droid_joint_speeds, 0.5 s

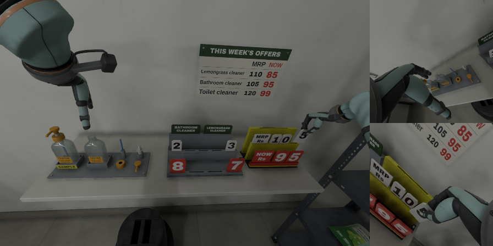R joints -6 79 51 66 104 -98 18, 336 -743 185, 5 5 -100, 91 -40 3, 0, tips 13 32 104, 18 45 105, 3 45 105. L joints 135 46 -91 93 -113 93 -132, 498 9 338, 0 0 -100, -100 0 0, 81, tips 13 10 103, 18 -89 104, 3 -90 105. Torso joints 245. Base. Camera 140 -46 507, 74 -42 -53, -46 -88 6

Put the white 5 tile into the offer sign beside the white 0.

[0.30, 0.07, -0.29, -0.34, -0.06, 0.15, -0.23, 1.00, 0.000, 0.000, 0.000, 0.000, 0.000, 0.000, 0.000, 0.000, 0.000, 0.00, 0.00, 0.00, 0.01, 0.00, 0.00, 0.00, 0.00, 0.000, 0.000, 0.000, 0.000, 0.000, 0.000, 0.000, 0.000, 0.000, 0.000, 0.000, 0.000, 0.000]
